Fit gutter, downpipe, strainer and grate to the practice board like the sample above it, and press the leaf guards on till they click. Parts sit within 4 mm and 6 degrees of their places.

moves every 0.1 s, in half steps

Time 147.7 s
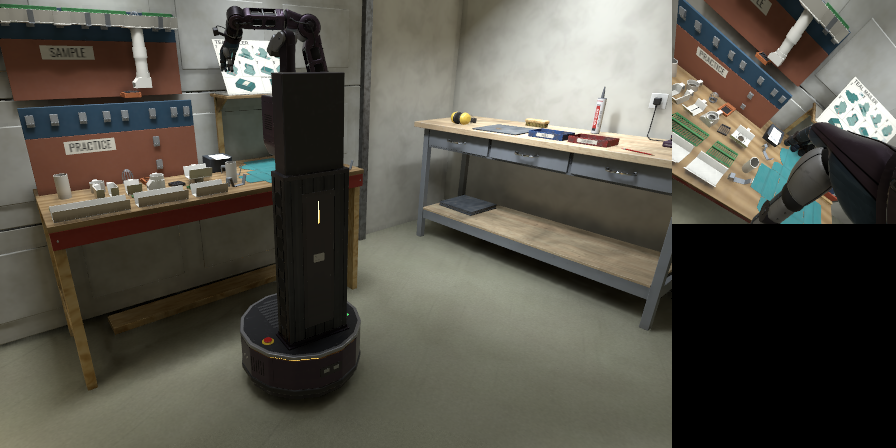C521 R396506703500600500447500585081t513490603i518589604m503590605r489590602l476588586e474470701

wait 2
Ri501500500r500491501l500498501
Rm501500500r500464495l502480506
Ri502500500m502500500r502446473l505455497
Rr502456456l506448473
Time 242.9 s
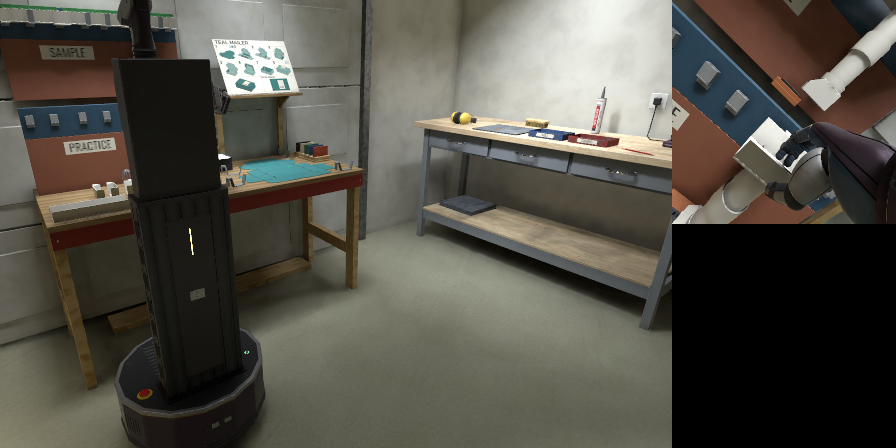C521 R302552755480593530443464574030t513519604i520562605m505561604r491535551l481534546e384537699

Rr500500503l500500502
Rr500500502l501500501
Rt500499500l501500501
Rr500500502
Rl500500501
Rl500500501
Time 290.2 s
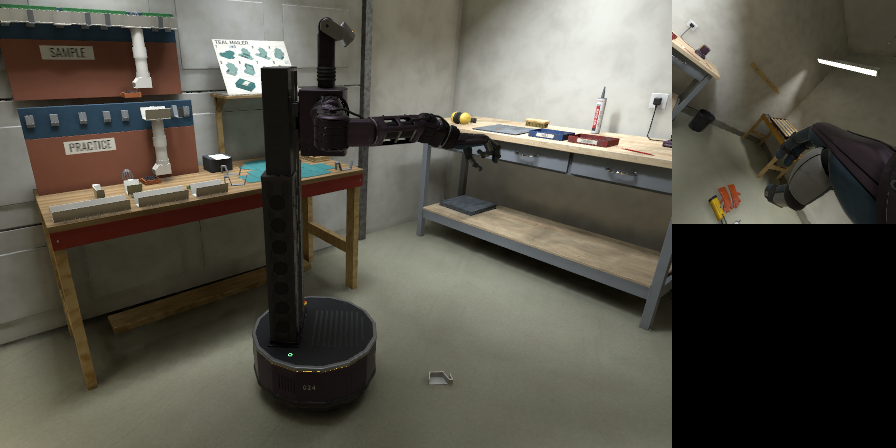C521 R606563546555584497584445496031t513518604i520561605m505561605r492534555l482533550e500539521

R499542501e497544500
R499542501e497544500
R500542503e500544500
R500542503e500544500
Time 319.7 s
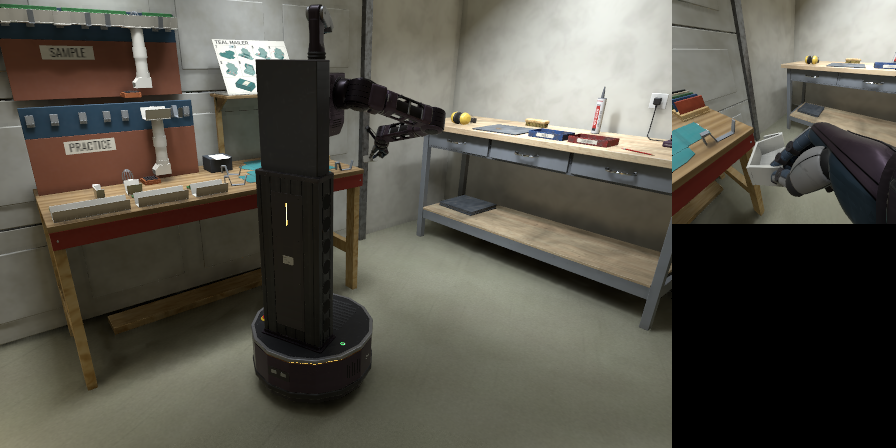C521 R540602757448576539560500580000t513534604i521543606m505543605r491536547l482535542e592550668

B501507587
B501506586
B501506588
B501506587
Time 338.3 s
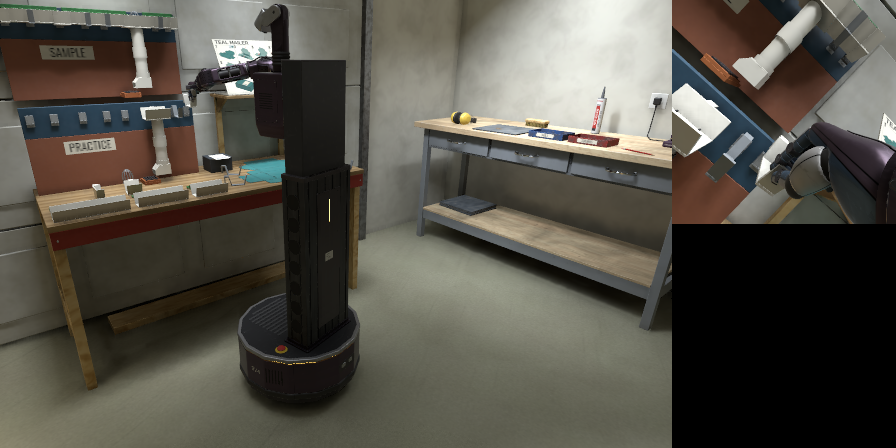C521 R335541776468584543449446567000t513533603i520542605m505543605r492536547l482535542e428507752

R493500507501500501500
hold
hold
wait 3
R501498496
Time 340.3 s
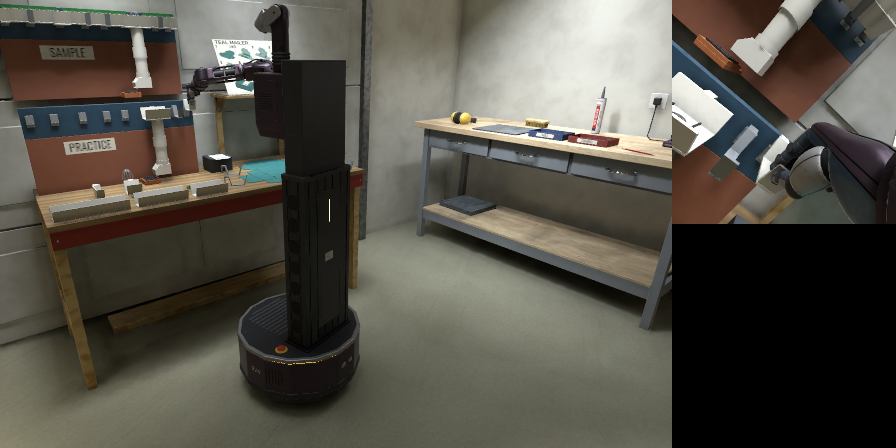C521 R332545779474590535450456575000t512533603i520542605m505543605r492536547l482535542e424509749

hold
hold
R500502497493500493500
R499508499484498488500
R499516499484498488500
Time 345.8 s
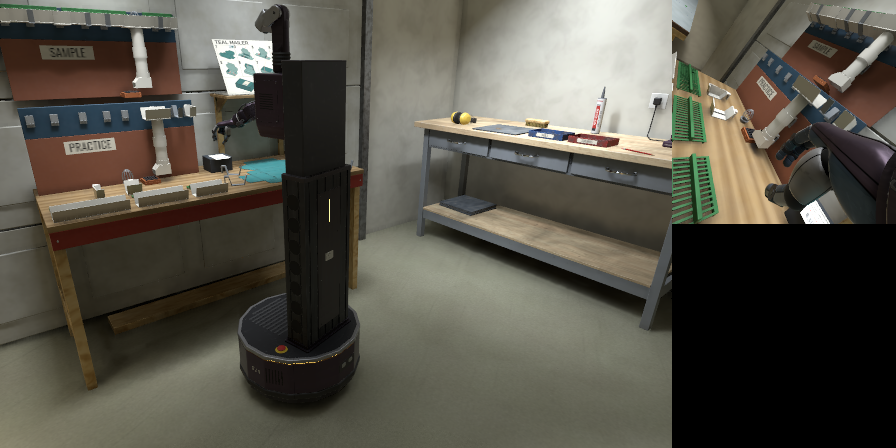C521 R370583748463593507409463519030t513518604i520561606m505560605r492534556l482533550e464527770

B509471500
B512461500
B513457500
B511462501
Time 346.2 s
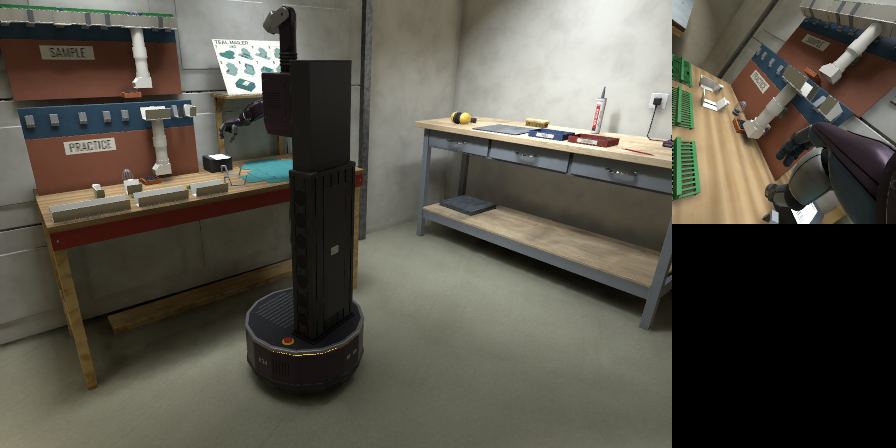C521 R376584764463593507409463520030t513518604i520561606m505560605r492534556l482533550e469527785

B508473501
B504487500
hold
hold
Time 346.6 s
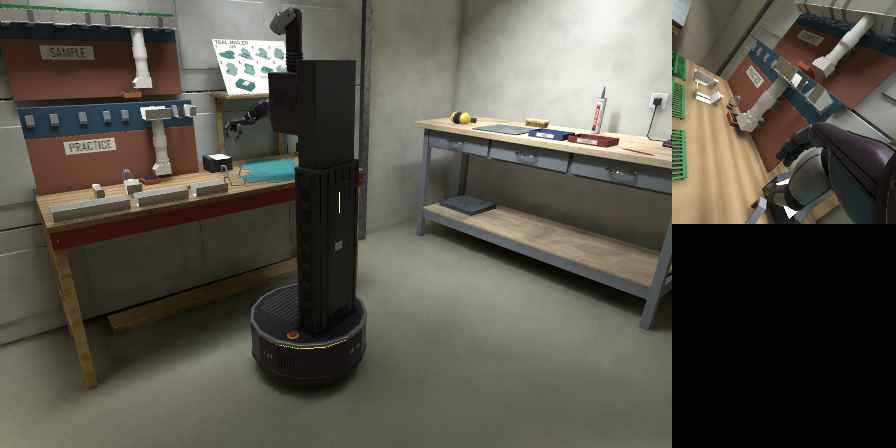C521 R379584770463593507409463519030t513518604i520561606m505560605r492534556l482533550e471527792

hold
hold
hold
hold
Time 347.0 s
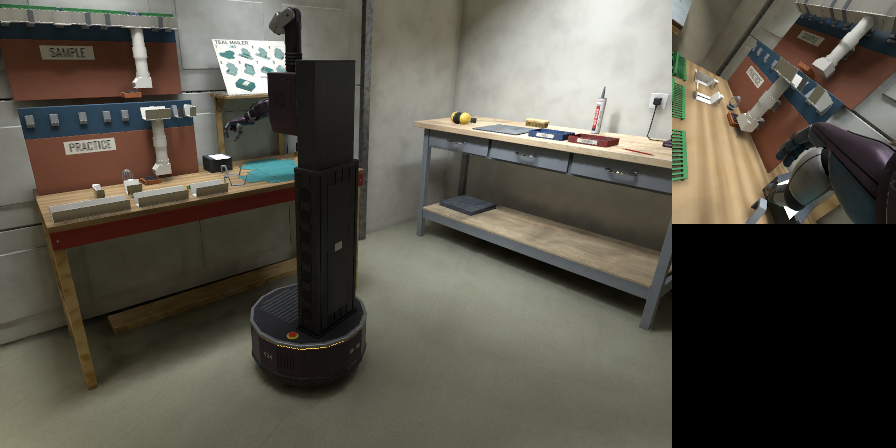C521 R379584770463593507409462519030t513518604i520561606m505560605r492534556l482533550e472527792

hold
R515514484500490500500
R532532473500480500500
R546548463501472501500
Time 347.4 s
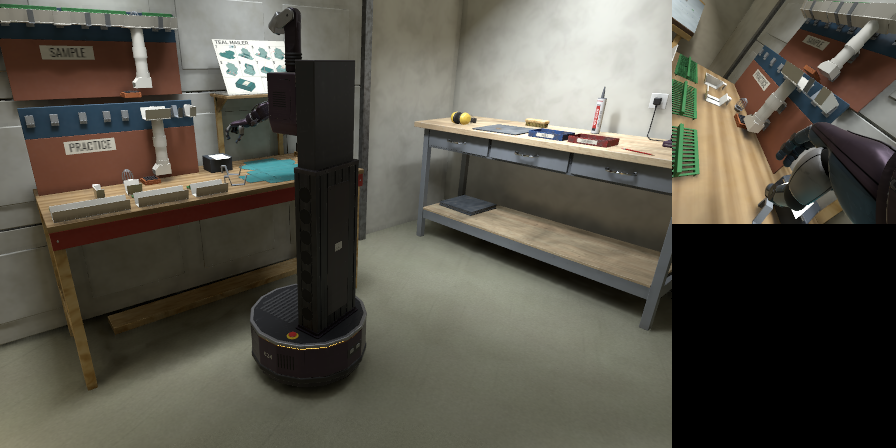C521 R381586768463593505408463515030t513518604i520561606m505560605r492534556l482533550e475529792

R553556456501468501500
R554560452500466500500
R554560452499466501500
R554562452500466503500
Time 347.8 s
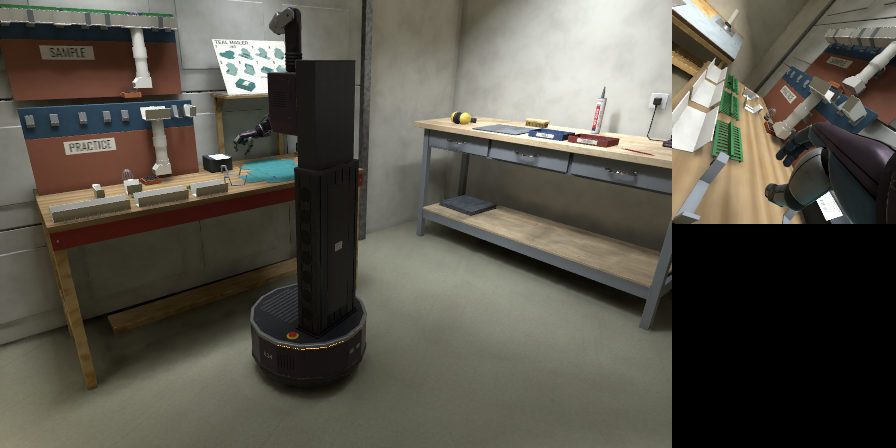C521 R391597759462592497408462493030t513518604i520561606m505560605r492534556l482533550e484538792

R548564455501468501500
R533566463500474500500
R517562472500482500500
R506548481500490500500
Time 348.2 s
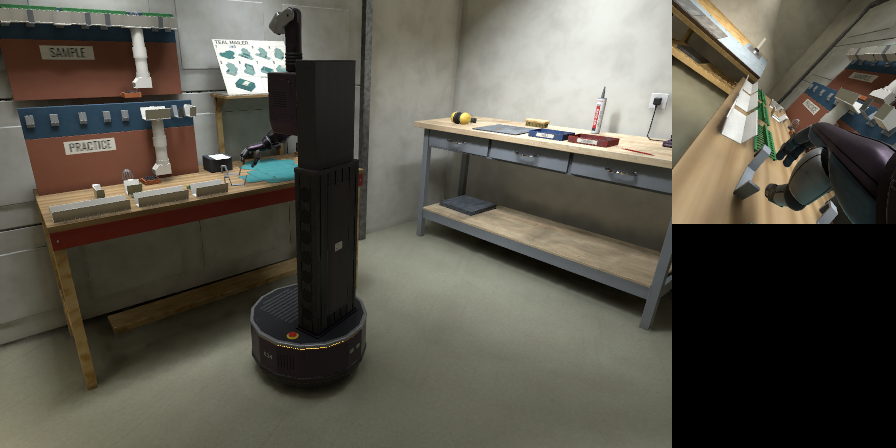C521 R401613750462592489412461473030t513518604i520561606m505560605r492534556l482533550e488548789

R498530490
R496516496
R497508497
hold
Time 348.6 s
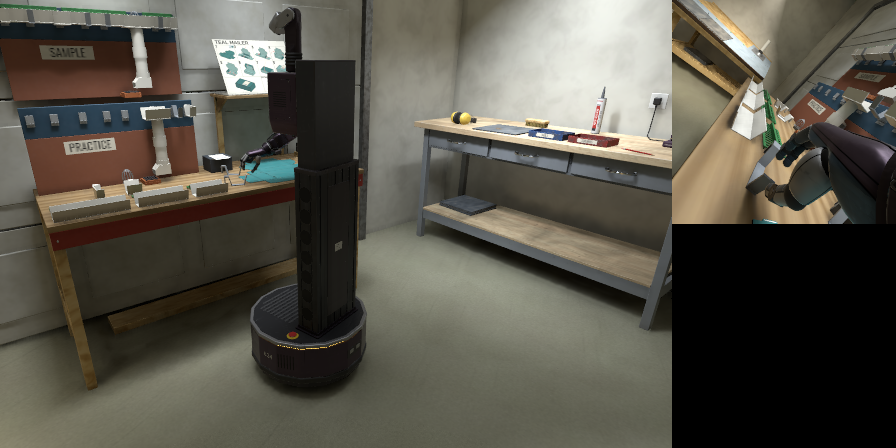C521 R400617749463592488412461472030t513518604i520561606m505560605r492534556l482533550e488552788

R499500499
hold
hold
R496512499t500505501i500493500m500494500
R491524498t500505501
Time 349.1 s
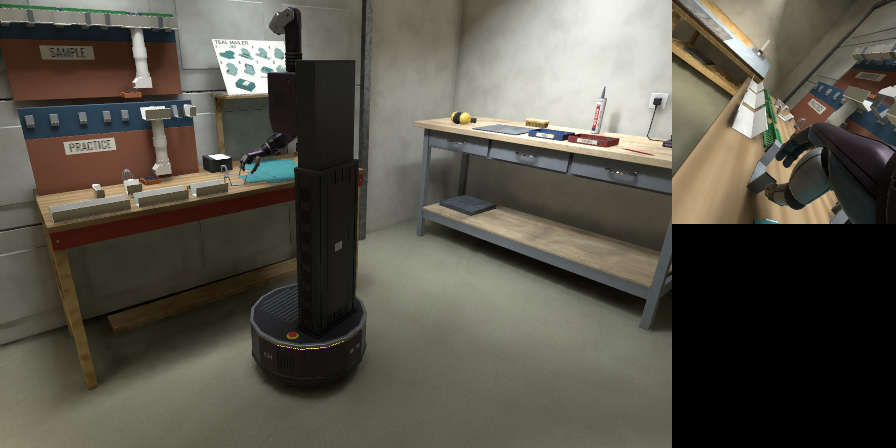C521 R400619749463592488412461472025t513520605i520558606m505558606r492534556l482533550e487553788

R490530496t500505500i500493500m500494500e488522492
R490530496t500506500i500493500m500494500
R493524496t500506500i500493500m500494500
R496516496t500506500i500493500m500494500
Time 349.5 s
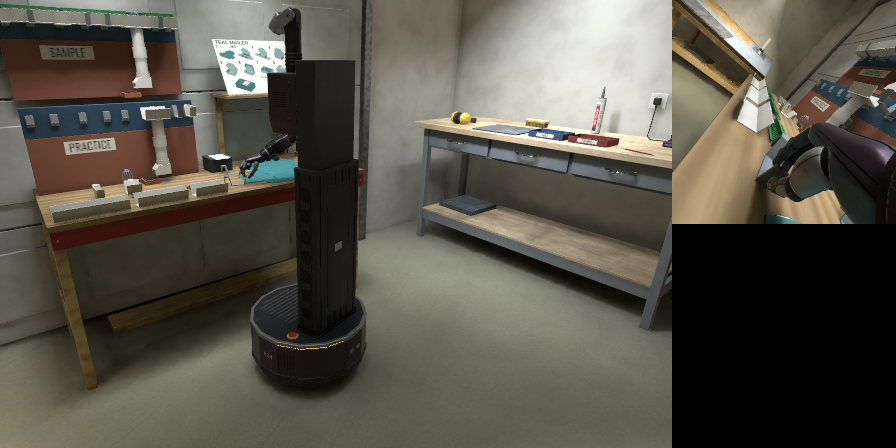C521 R398625749463592488412461472010t513527605i520549606m505550606r492534556l482533550e485558786

Rt500506499i500492499m500494499
R499502499t500507499m500494499
R499500499m500494500
Rt501510497i499494498m500496498r500500499
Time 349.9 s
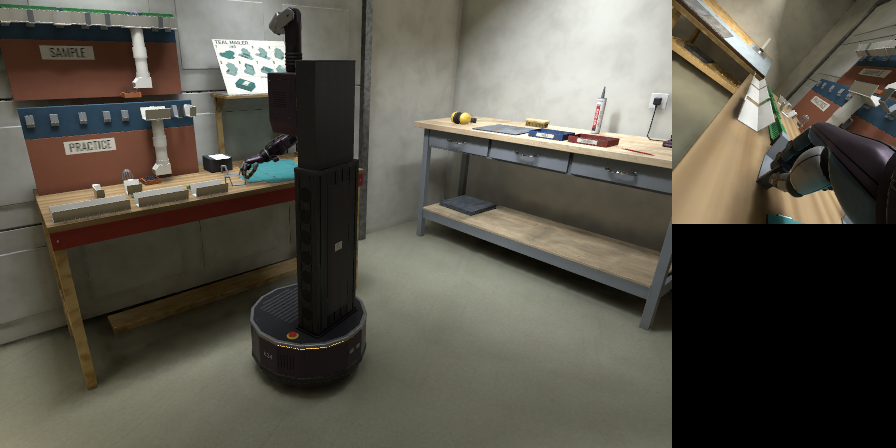C521 R398625749463592488412461472001t513531605i520544606m505545606r492534556l482533550e485559785

Rt504529484i496485492m499487491r500500498l500500498
Rt508543467i493476485m498480484r500500497
Rt509545462i492474483m498477482l501500498
Ri493472482r500500498l501500498
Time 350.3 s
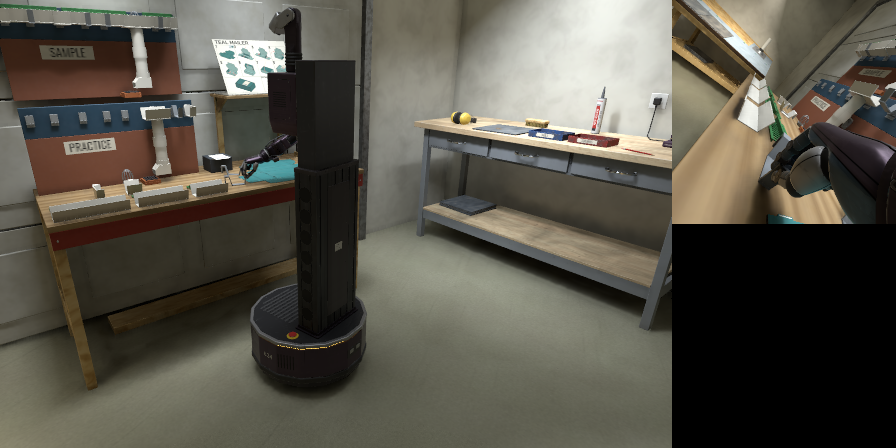C521 R398625749463592488412461472000t512534603i520543605m504544604r492534553l482533548e485559785

R501496499i492472482r500500498
R501482499t509543464r500500498l500500498
R499464499r500500498l500500498
R493442502500504500500
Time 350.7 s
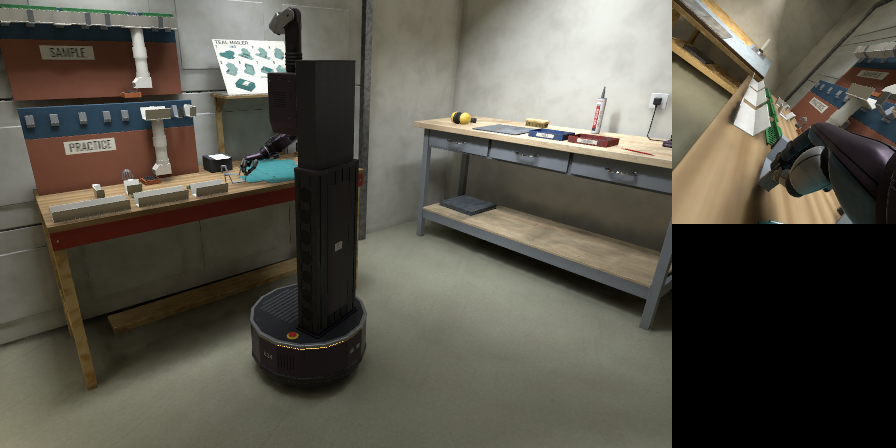C521 R397620749462592488412461472000t513534603i520543606m505544604r492534551l482533546e485556787

R488426508500510500500r500500498l500500498
R477420520500518500500
R463420529500528500500
R457424534501532501500r499501498l500501499e474448511
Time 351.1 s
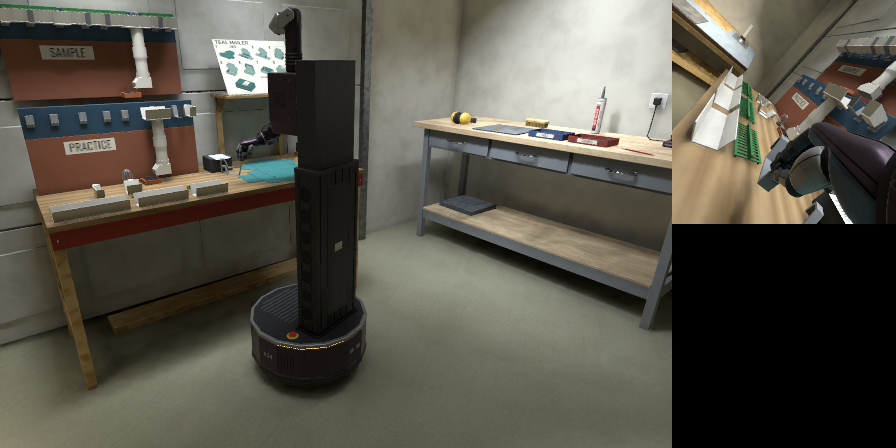C521 R392604754461592495409460487000t513534603i520543606m505544604r492534549l482533544e482544791

R455426535500534503500e474454509
R457426537500534503500e472458504
R457426537501536501500
R455426535503536503500
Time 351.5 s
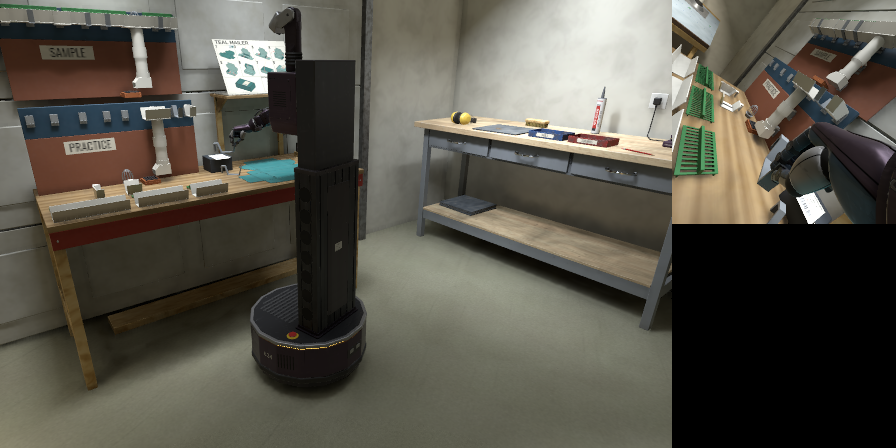C521 R382588762459591505409459510000t513534603i520543606m505544604r491535548l482534544e476535792

R454426537503534503500
R454426537501534501500e460460497
R457428534501534501500e459458495
R465440528501528501500
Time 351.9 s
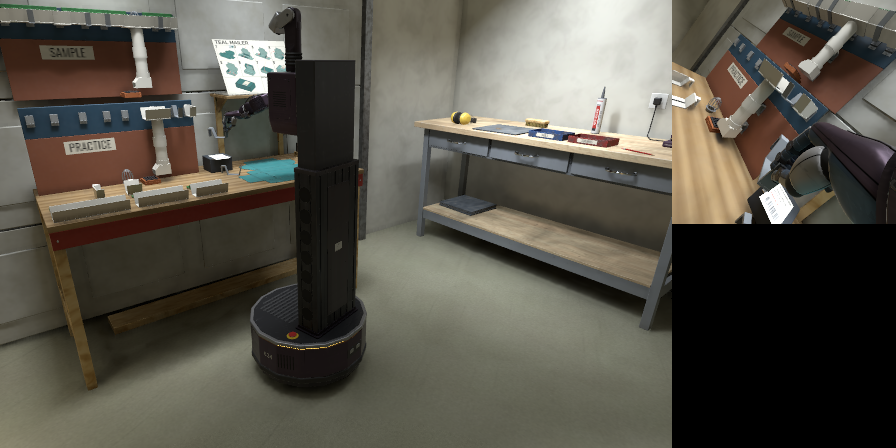C521 R373573771461591515415458531000t513534603i520543606m505544604r491535548l482534544e467526791

R474454520501522501500
R486474509501512501500
R496490502
hold
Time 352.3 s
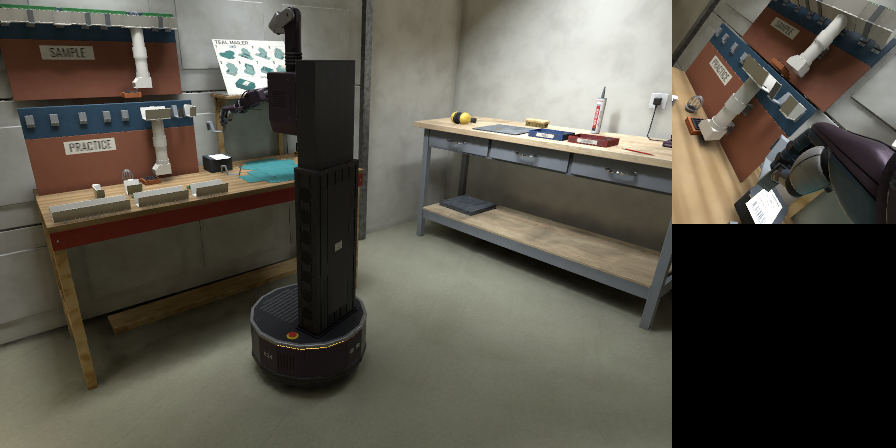C521 R370569773462590519418457537000t513534603i520543606m505544604r491535548l482534544e464523790

hold
R500500497
hold
B500502500
B501510500
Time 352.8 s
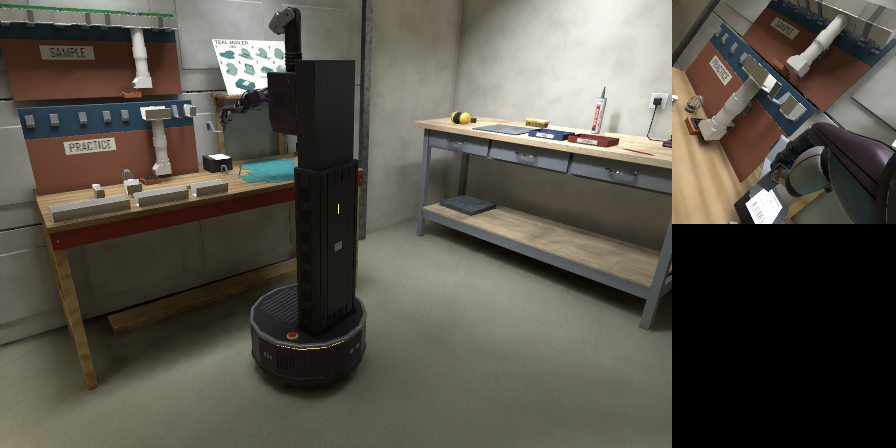C521 R370569773461590519418457537000t513534603i520543606m505544604r491535548l482534544e463524790

B503520500
Rt508542465i491471481r500501499l500501499 B504531500
B505540500
B506548500
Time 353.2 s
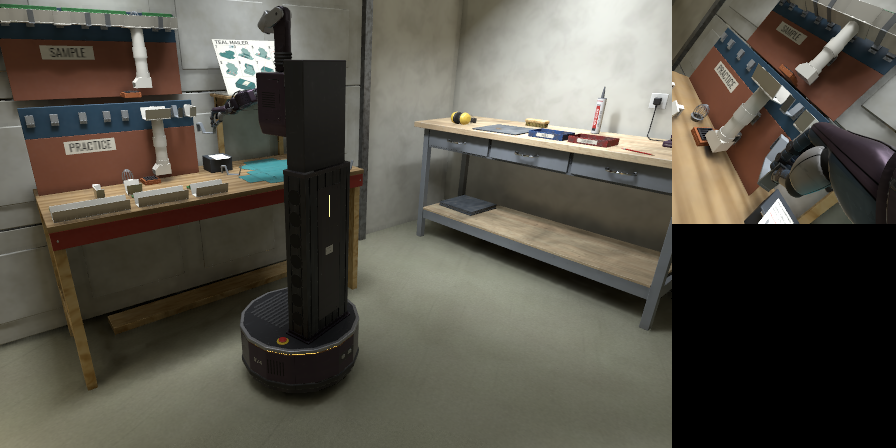C521 R359569762462590519417457537000t513534603i520543606m505544604r491535547l482535543e454523781

B507554500
B507561500
B507564501
B508567501
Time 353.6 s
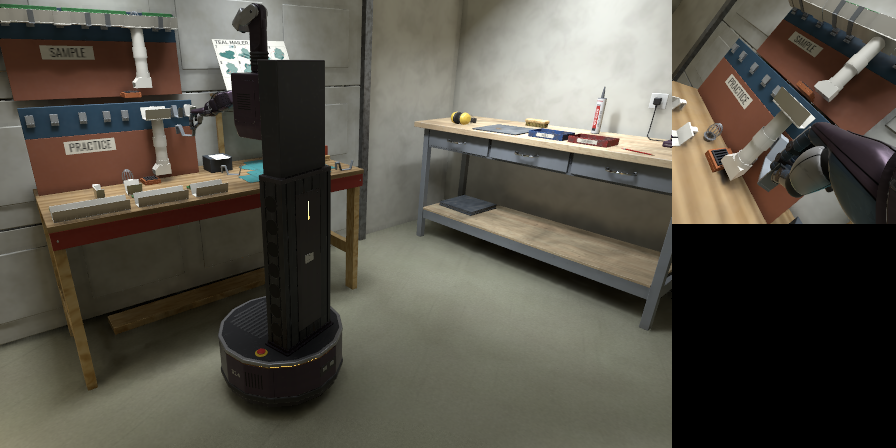C521 R340569743462590519417457537000t513534603i520543606m505544604r491535547l482535543e436524762

B509566500
B509566500
B507562500
B507558500
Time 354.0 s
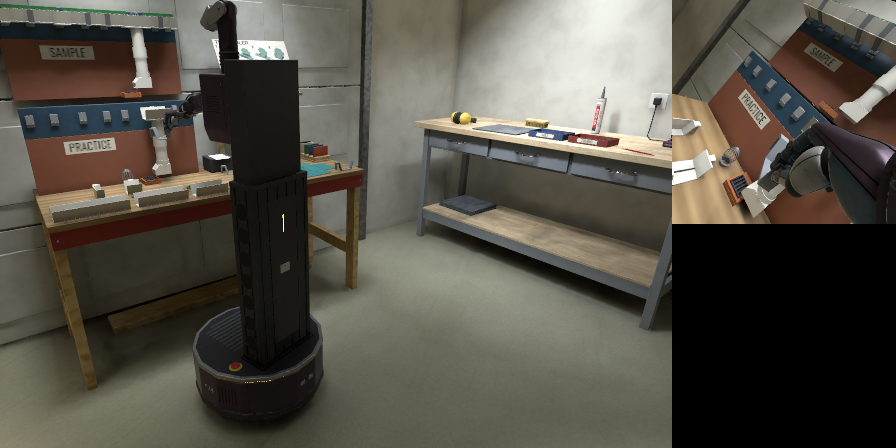C521 R320569723462590519417457537000t513534603i520543606m505544604r491535547l482535543e416524742

B506552500
B505544500
B504536500
B504526500
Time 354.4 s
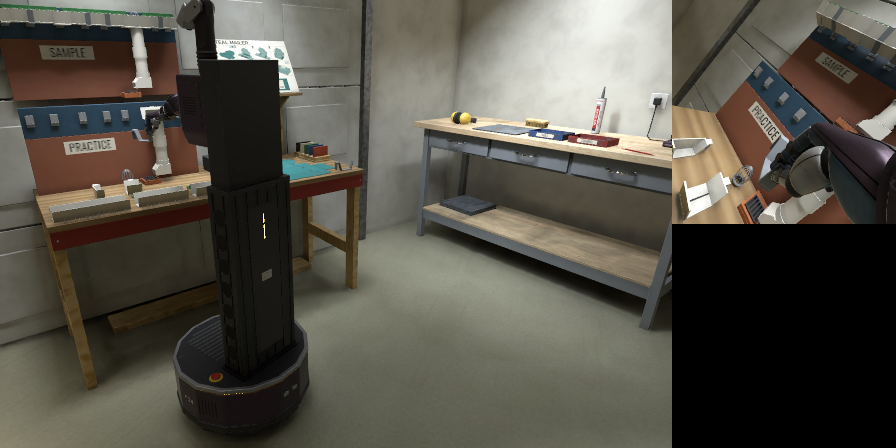C521 R308569709462590519417457537000t513534603i520543606m505544604r491535547l482535543e402524728

B502515500
hold
hold
R492476512501510501500 B500500500
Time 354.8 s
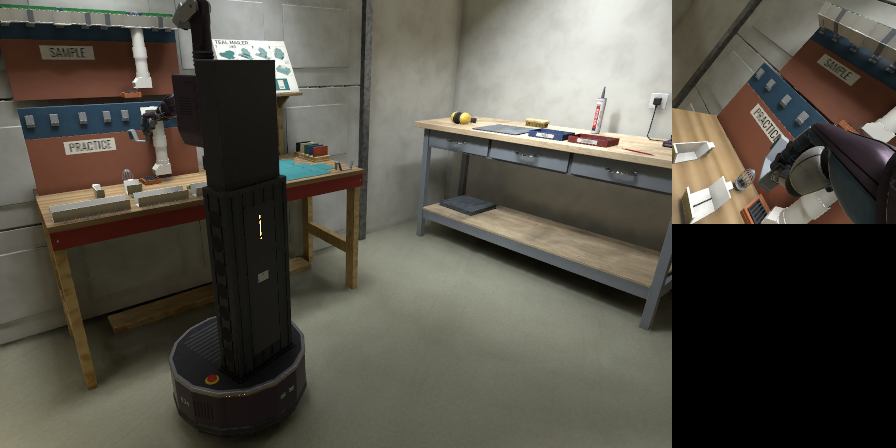C521 R306569709462590519418457538000t512534603i520543606m505544604r491535547l482535543e399524725

R472452523501522501500
R456434528500530503500i491471480r500501500
R454426534500536503500e448458478
R456422541500538503500
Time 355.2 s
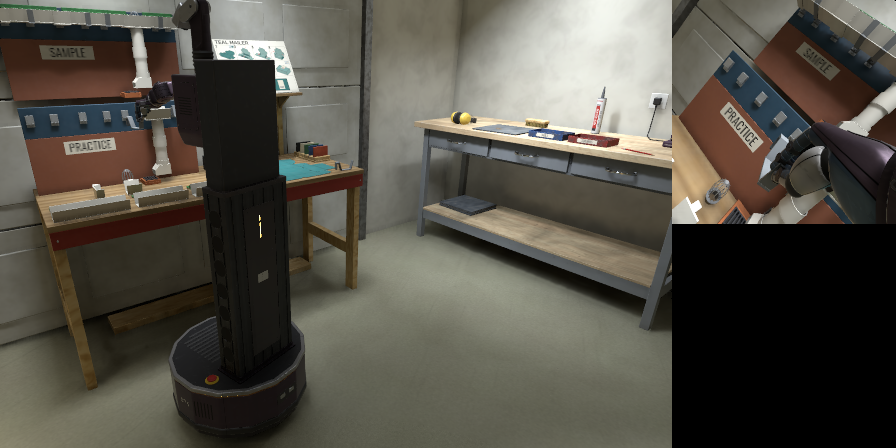C521 R297555716466590527429456555000t512534603i520543606m505544604r492536547l482535543e391517722

R454422542501536501500
R450432547501532501500
R446446551503528503500
R449466554503520503500e454490470
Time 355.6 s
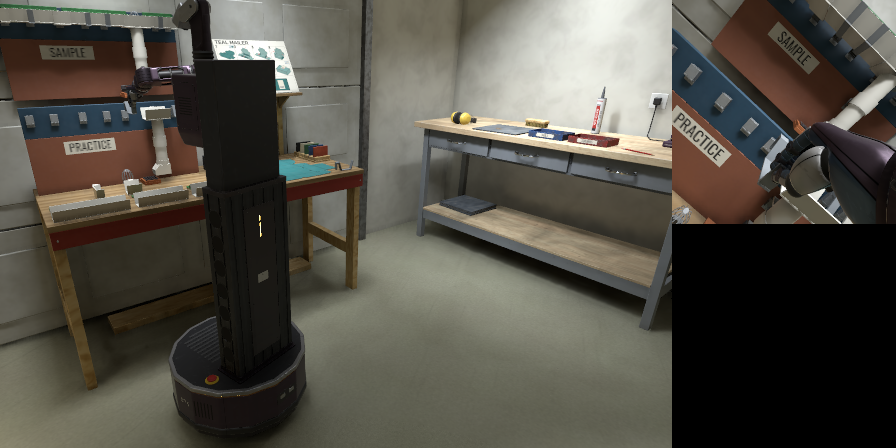C521 R287542727472589535443455569000t512534603i520543606m505544604r492536547l482535543e380511715

R455482554501512501500e462498474
R466494544e471506482
R476500530e481508488
R487500515
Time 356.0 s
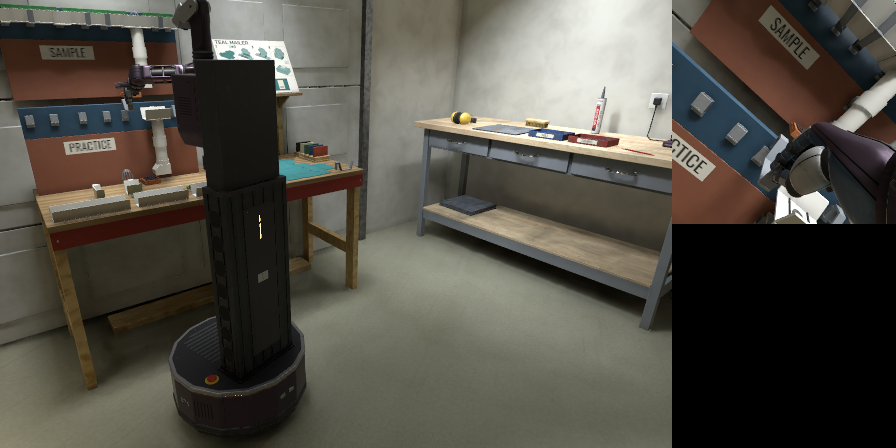C521 R280541736473590535446455571000t512534603i520543606m505544604r492536547l482535543e373511711

R495500506
R497500500
R499500499501500501500
hold
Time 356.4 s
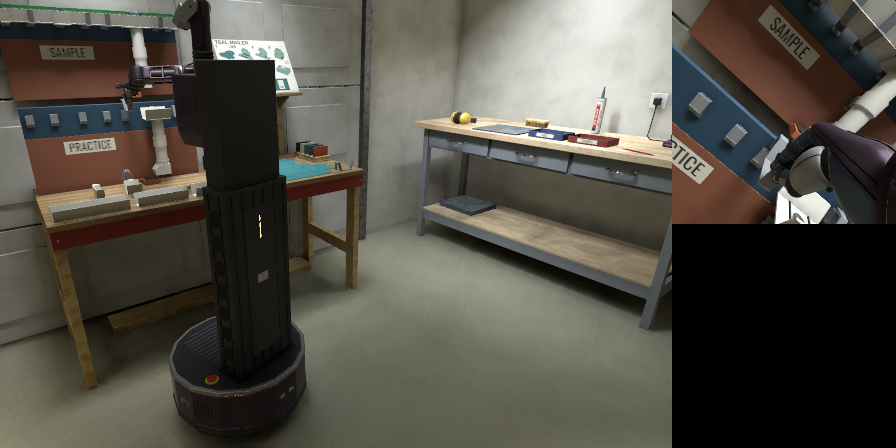C521 R279541736472589536446455571000t512534603i520543606m505544604r492536547l482535543e372512711

hold
Rt509542466i491470479
hold
R501498496
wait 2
R501498496
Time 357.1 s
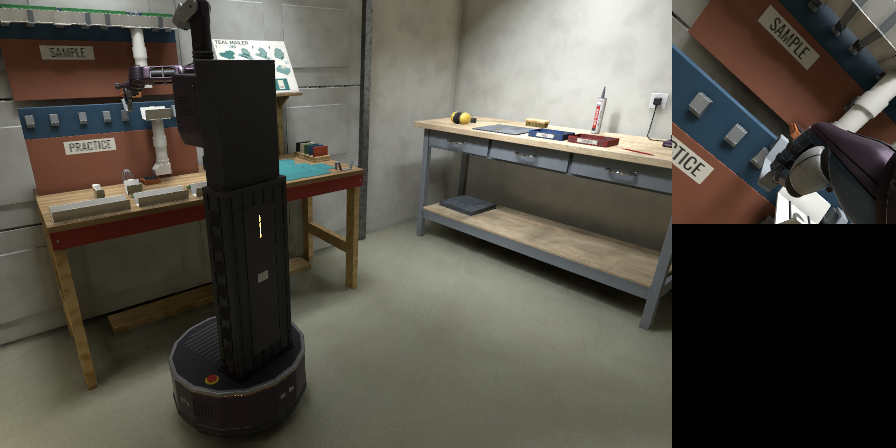C521 R279541736472589536446455571000t513534603i520543606m505544604r492536547l482535543e373512711

hold
hold
R496502499495502503500
R490506502492502506500
R492508500493502505500
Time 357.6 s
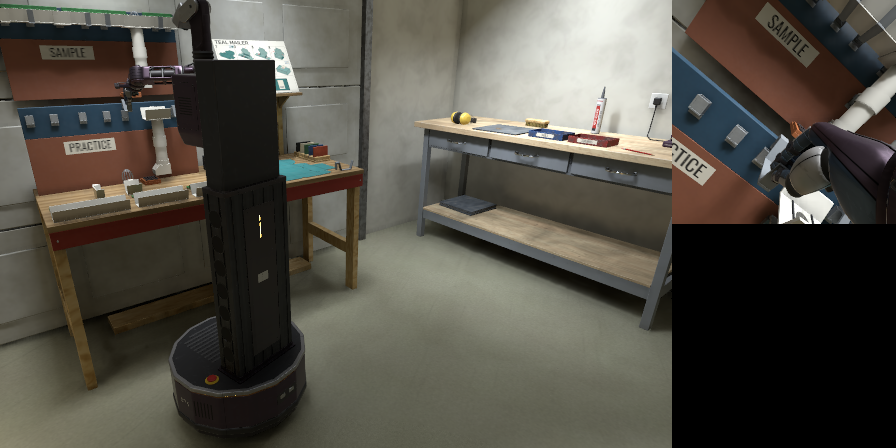C521 R278542737471590533448456573000t513534603i520543606m505544604r492536547l482535543e372513710

R497508497
R500506497499500499500
R500508497
R500506497499500499500
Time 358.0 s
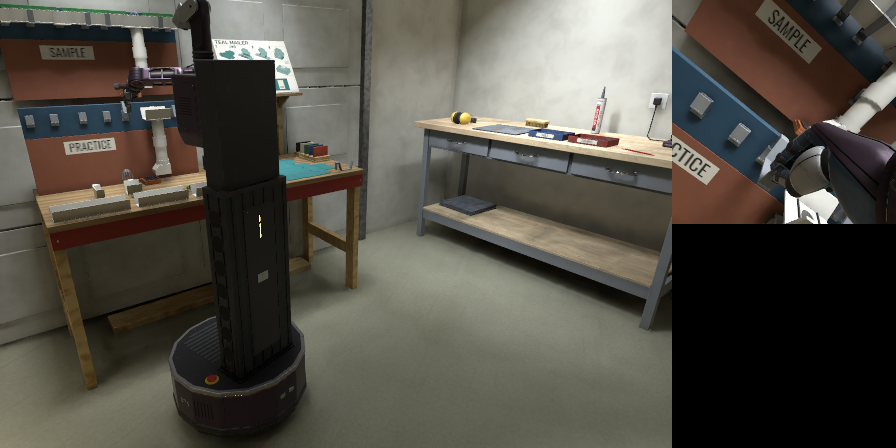C521 R278544737471590532448457574000t513534603i520543606m505544604r492536547l482535543e371514710

hold
hold
hold
R500504497493500493500
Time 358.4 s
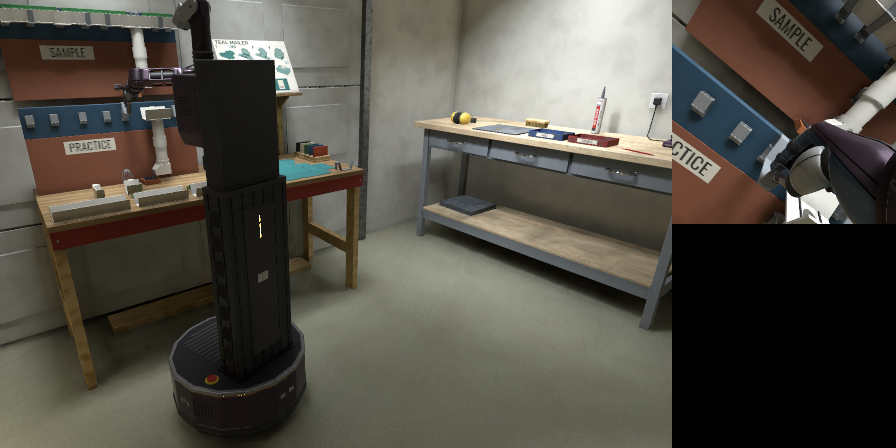C521 R278545737471591531448458574000t513534603i520543606m505544604r492536547l482535543e371514710

R497512497485500487500
R498518496487498488500
R500522497491498492500
R503522497497500497500
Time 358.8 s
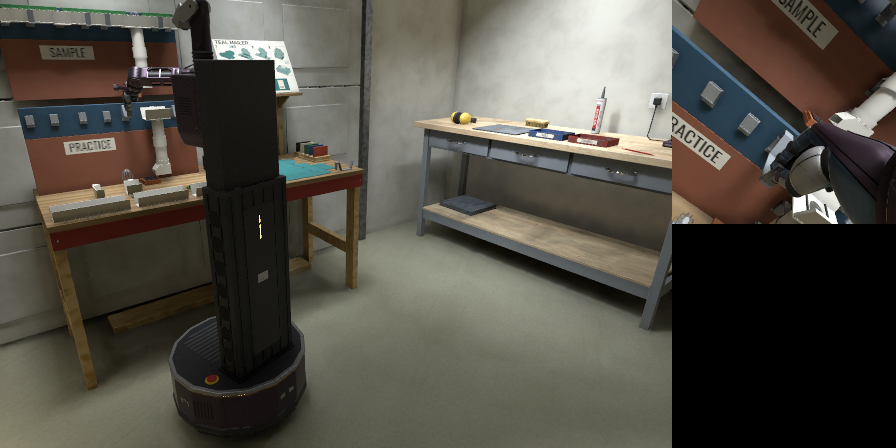C521 R278549737478595523445469577000t513534603i520543606m505544604r492536547l482535543e369515708

R502520494501500501500
R502514494503500503500
R501510496503500503500
Rt508542467i491470478
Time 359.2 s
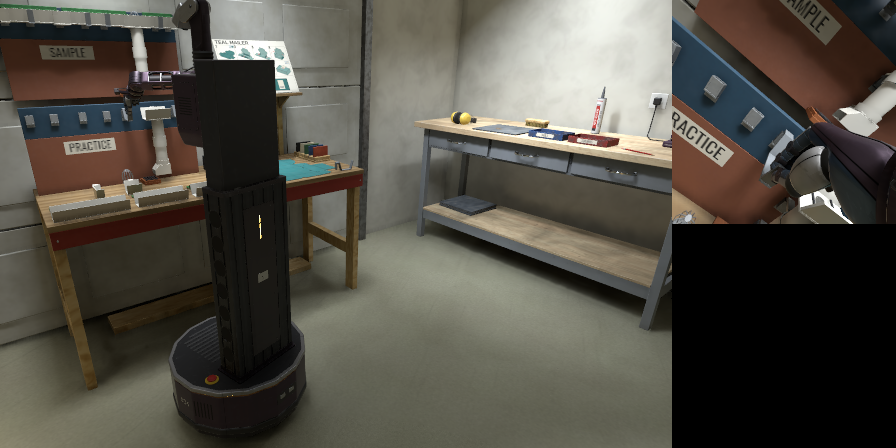C521 R278552737477594524445467577000t513534603i520543606m505544604r492536547l482535543e369517709

hold
R501500496
hold
Rt506536477i493476485m498482488
R501498496t501513495i498491496m500494497
Rt500499500i500501500m500501500
Rt500497500i500503500m500503500
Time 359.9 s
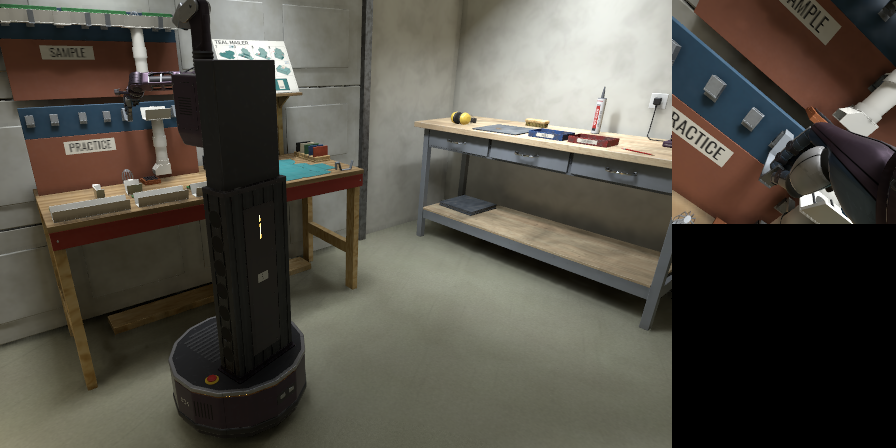C521 R278552737477594524445466577000t513533604i521543606m506544604r492536547l482535543e370518709

Rt500496500i500504500m500505500
R501498496t500485500i499517499m500517500r500499504l500499503
Rt500487500i499520498m499517500r500499503
Ri499513499m499510500r500498506l501498505
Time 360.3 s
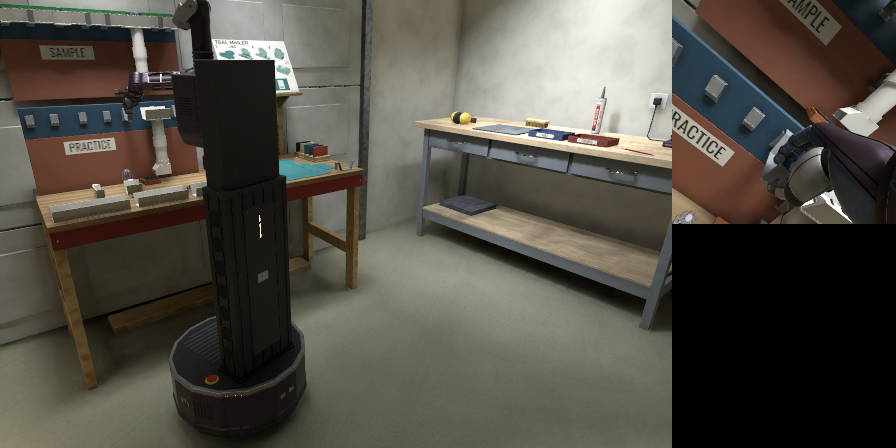C521 R278552736477594524445467577025t513521604i520558605m506559605r492535550l482534545e370518709

Rt500497500i500503500r500500503l500500503
R501494496m500499501r500501503
R506470490r500500502l500500501
R516446482500496500500l500500501e519464509
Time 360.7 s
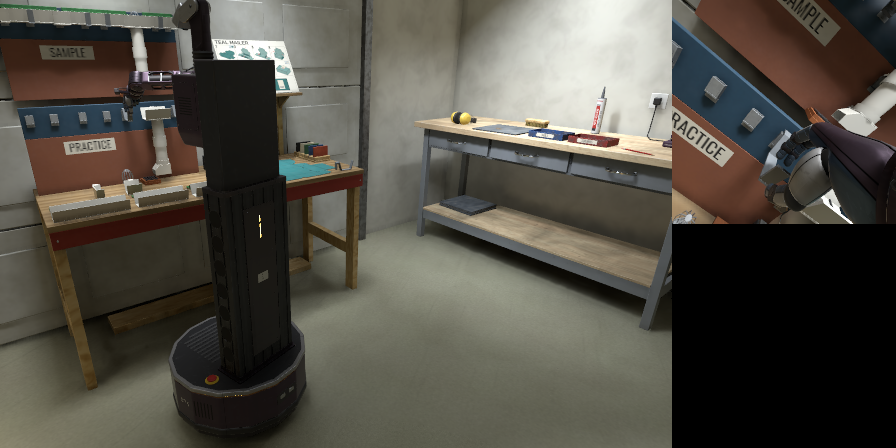C521 R278550736477594524445467577031t513518604i520561605m505561605r492535553l482534548e370516710

R537436471501488501500
R556446464501478501500r500499501l500500501
R574484456503470500500
R582526450503464500500l501499501
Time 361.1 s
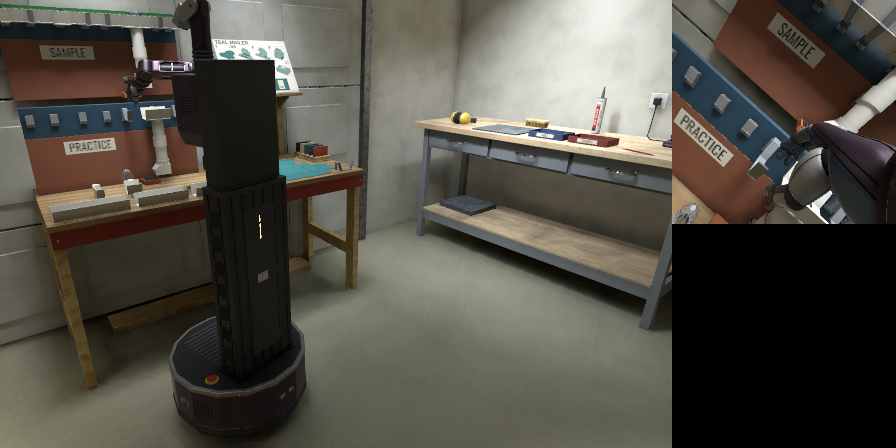C521 R289541729472593522435465568031t513518604i520561605m505561605r492534555l482534549e383510717

R585554447500462500500r500500501l501499501e599524545
R583562448500464500500e594528536
R581566449500464500500e588536527
R576572450500466500500e585544522
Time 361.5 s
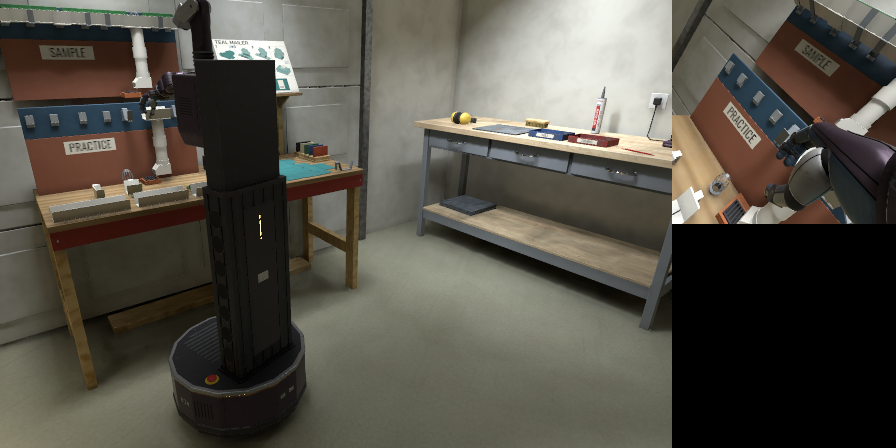C521 R306553719467593516420463548031t513518604i520561605m505561605r492534556l482533550e403517726

R572578455500468500500e580544515
R567584458500470500500e570546509
R559592461500472500500e564548503
R551594467500476500500
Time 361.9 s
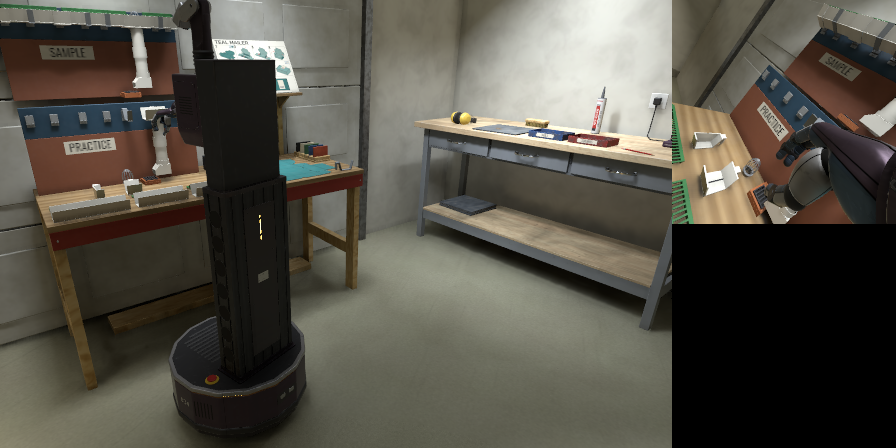C521 R320570711463593509412463529031t513518604i520561605m505561605r492534556l482533550e418526728

R535582475500484500500
R522562485500490500500
R511536491
hold
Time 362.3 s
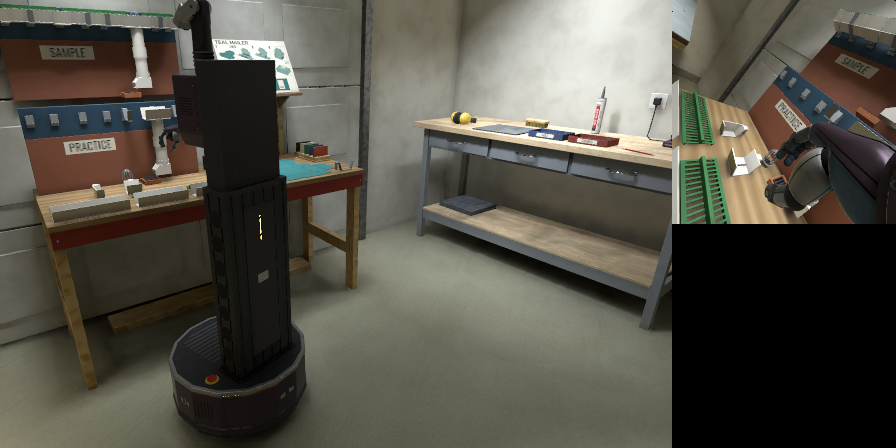C521 R326584707463593506410462522031t513518604i520561605m505561605r492534556l482533550e423534727

hold
R500500497
hold
B499498500
B498494501
